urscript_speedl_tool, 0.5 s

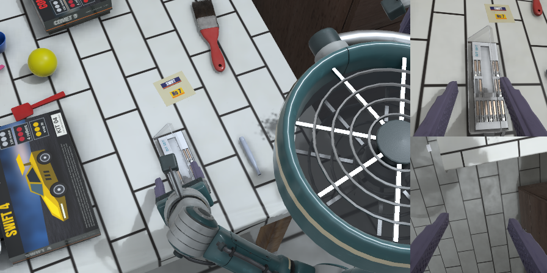R 361 833 588, -2 100 0, -13 0 99, 80. L -6 1017 464, -10 71 69, 90 -24 38, 56. Camera 1058, 4 88 47, 100 -4 0

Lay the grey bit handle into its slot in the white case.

speedl(in_tool([0.000, 0.000, 0.000, 0.00, 0.00, 0.00]), a=5) # right
rq_move(0) # right
speedl(in_tool([0.036, -0.055, -0.040, 0.31, -0.01, 0.28]), a=5) # left
rq_move(184) # left
